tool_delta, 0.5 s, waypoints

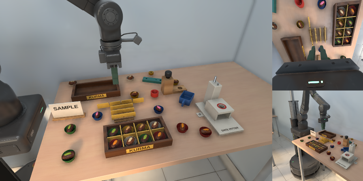R -85 322 528, 0 100 0, 19 0 -98, 16. Base. Camera 1286, -1 58 81, 100 2 0

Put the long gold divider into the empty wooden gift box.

R515462606500500499500 B500500500
